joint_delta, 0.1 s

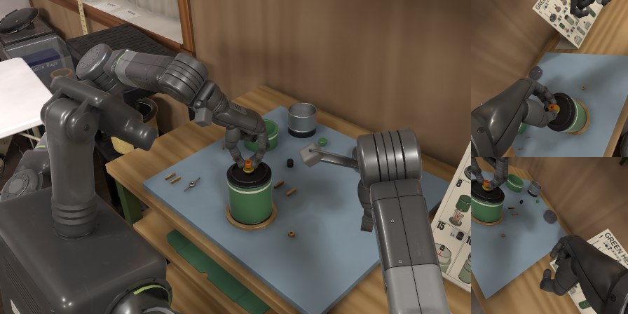R joints 135 70 -84 111 -76 84 -162, 449 -280 186, -1 0 -100, 88 47 -1, 16, tips 17 25 106, 17 69 108, 6 44 74, -10 40 66, -21 39 59. L joints 127 29 -77 114 89 -82 58, 437 2 164, 1 0 -100, -86 52 -1, 9, tips 15 -34 124, 24 -57 125, 7 -58 126, -10 -43 56, -22 -42 51. Torso joints 149. Base. Camera -84 -587 745, 52 62 -59, 74 -67 -6

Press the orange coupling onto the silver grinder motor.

R500500500500500500500501t500500500i500500500m500500500r500500500l500500500 L497501498504497501502491t502484495i498506498m499509496r500500500l500500500 B500500500
